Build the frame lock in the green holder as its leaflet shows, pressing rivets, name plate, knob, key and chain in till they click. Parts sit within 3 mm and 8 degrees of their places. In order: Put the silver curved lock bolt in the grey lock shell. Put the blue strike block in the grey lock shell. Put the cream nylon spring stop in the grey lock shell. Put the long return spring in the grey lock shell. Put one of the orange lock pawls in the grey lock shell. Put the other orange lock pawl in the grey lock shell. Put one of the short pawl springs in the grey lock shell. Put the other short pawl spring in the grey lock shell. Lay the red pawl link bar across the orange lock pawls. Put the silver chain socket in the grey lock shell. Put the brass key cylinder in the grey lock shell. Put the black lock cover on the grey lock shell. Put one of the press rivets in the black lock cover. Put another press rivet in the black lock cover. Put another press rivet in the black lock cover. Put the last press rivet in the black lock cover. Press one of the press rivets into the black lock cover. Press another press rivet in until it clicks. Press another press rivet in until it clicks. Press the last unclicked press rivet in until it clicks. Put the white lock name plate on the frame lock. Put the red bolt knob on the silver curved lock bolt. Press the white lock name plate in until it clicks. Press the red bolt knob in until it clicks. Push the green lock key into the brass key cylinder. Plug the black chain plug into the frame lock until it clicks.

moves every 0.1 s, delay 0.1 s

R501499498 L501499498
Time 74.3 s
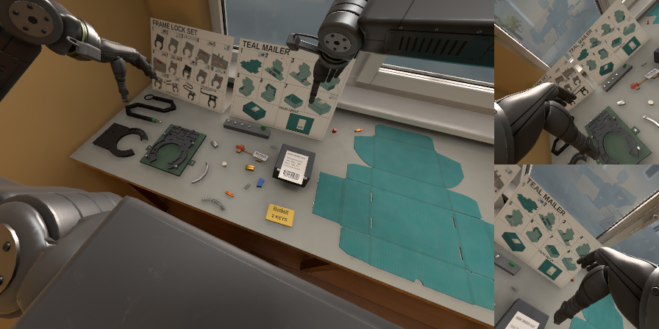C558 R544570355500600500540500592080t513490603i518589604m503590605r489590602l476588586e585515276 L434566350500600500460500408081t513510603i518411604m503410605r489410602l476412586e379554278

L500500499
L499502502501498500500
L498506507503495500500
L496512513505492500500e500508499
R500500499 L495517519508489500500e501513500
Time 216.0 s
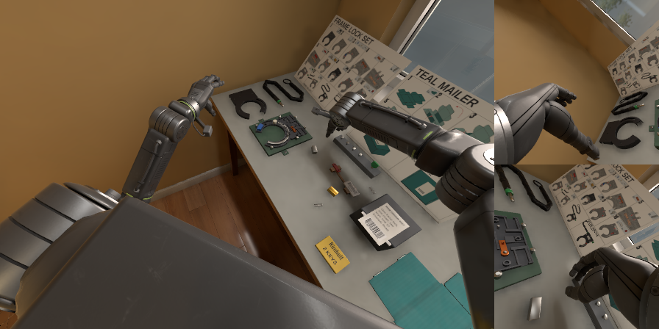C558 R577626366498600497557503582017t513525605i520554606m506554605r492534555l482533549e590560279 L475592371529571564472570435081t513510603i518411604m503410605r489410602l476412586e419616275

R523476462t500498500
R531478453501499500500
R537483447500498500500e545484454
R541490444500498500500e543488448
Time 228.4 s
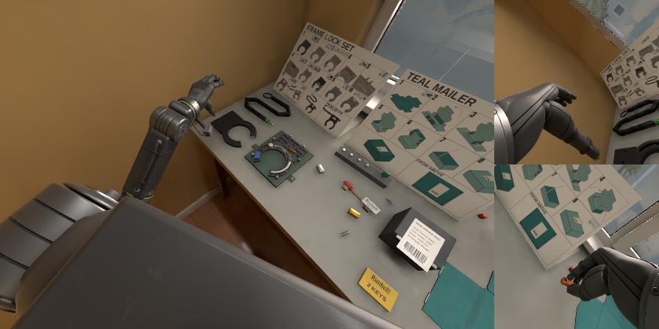C558 R672624277503600504552495585004t512529605i521544606m506547605r491536547l482535543e626555194 L478594372528571564472570435081t513510603i518411604m503410605r489410602l476412586e422618276

R442499538501507500500
R442500538501507500500
R442501538501507500500
R441502538500506500500
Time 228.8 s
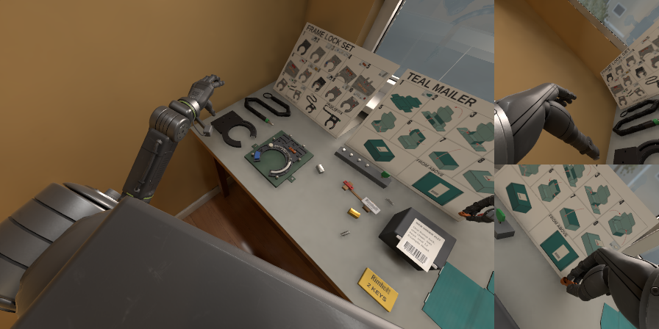C558 R653624290504600505558494581004t512529605i521545606m506547605r491536547l482535543e627556197 L478594372528571564472570435081t513510603i518411604m503410605r489410602l476412586e422618276

R441502538500506501500e505511538
R442503538500506501500e504511542
R442502538501506500500e502512547
R442503538500506500500
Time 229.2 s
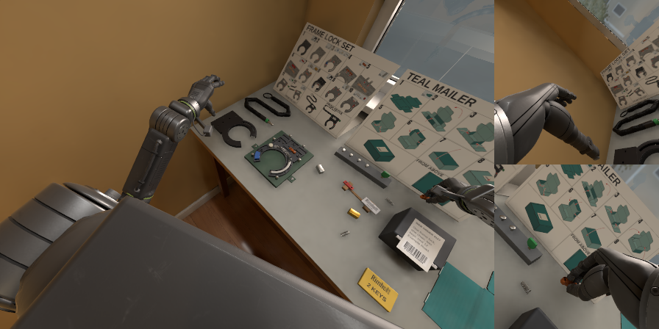C558 R634625302503600504564494577004t512529605i521545606m506547605r491536547l482535543e628560209 L478594372528571564472570435081t513510603i518411604m503410605r489410602l476412586e422618276

R441502538500507500500
R441502538500507500500
R441503537500506500500
R441503537500506500500e481511564
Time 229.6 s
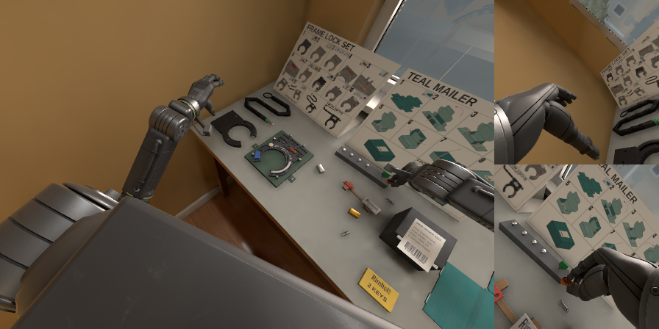C557 R614625314504600504570494571004t512529605i521545606m506547605r491536547l482535543e626564225 L478593372529571564471570435081t513510603i518411604m503410605r489410602l476412586e421617277

R441503537500506500500e477501567
R441502538500506500500e472488571
R442502538501506500500e466478572
R443501538501506499500e458472572
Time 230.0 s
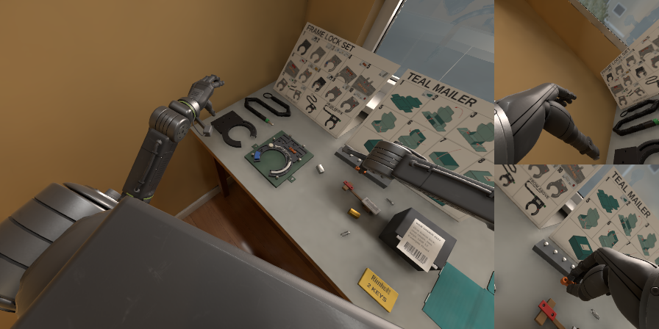C558 R594628328504600504575495566004t512529605i521545606m506547605r491536547l482535543e620567248 L478594371528571564472570435081t513510603i518411604m503410605r489410602l476412586e422618276

R443501537500507499500e451472568
R443501537500507500500e445478562
R442501537500506500500e437481557
R442502537501506500500e432484550
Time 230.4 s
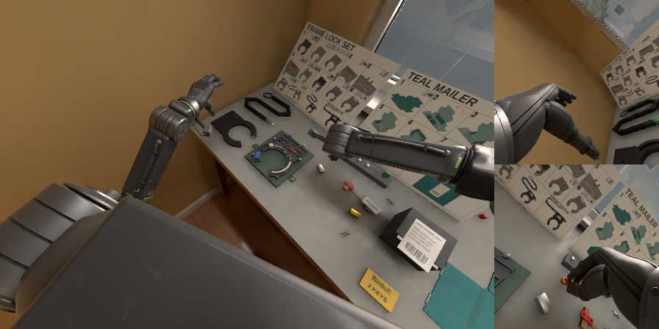C558 R575628340505600503580494559004t512529605i521545606m506547605r491536547l482535543e604557270 L478593372529571564471570435081t513510603i518411604m503410605r489410602l476412586e422617276

R443502537501506500500e431495542 Le500498500
R444505536501506500500e433510532
R448508534501506500500
R453512530501505500500
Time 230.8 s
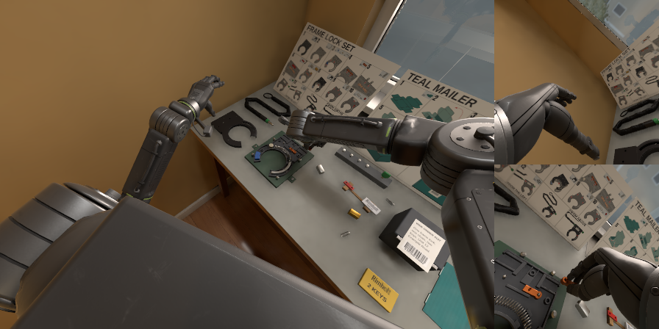C558 R556631354505600503584494554004t512529605i521545606m506547605r491536547l482535543e583556286 L478594371528571564472570435081t513510603i518411604m503410605r489410602l476412586e423618275

R461514524501504501500
R469514518501503501500e452528505
R478511512e464524501
R487508507500502500500t503512496i498493497m499494497e473520499
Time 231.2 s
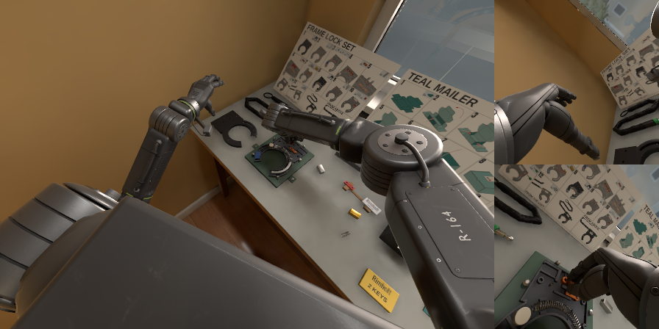C558 R543634363505600503587494550004t512529605i521545606m506547605r491536547l482535543e564564291 L478594371528571564472570435081t513510603i518411604m503410605r489410602l476412586e423618275

R494505503
hold
hold
R501500498501500500500
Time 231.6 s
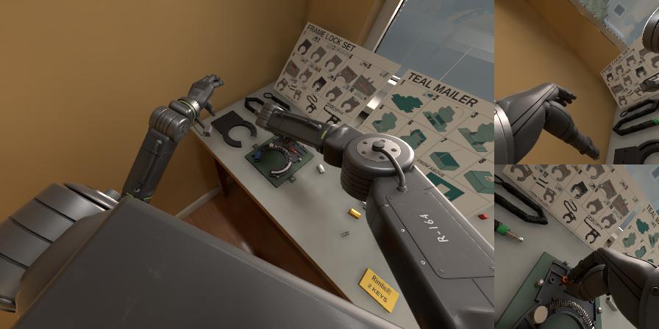C558 R541636364505600503587494548004t513528605i521545606m505546605r491536547l482535543e557569290 L479594371528571564472570435081t513510603i518411604m503410605r489410602l476412586e423618275

hold
hold
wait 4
R502500498
R503500498
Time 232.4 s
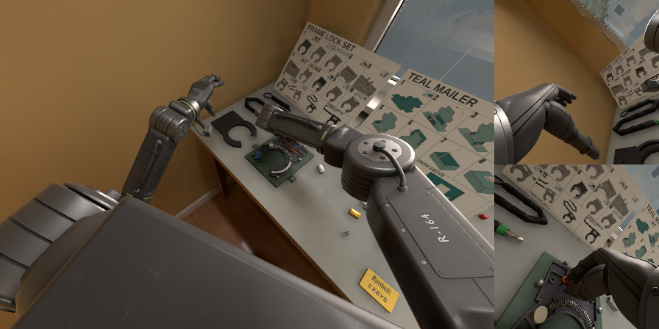C558 R541636364505600503587494548004t513528605i521545606m505546605r491536547l482535543e557569290 L479594371528571564472570435081t513510603i518411604m503410605r489410602l476412586e423618275

hold
hold
hold
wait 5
R501501497500497500500
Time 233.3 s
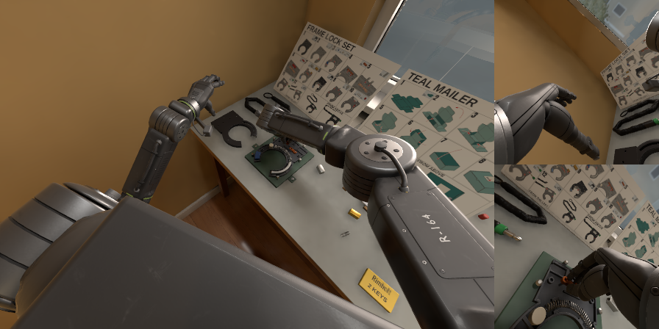C558 R541637364505600503587494548004t513528605i521545606m505546605r491536547l482535543e558569290 L479594371528571564472570435081t513510603i518411604m503410605r489410602l476412586e423618275

R502502497500494500500
R503503497500494500500e509505498
R503503497
R501502498
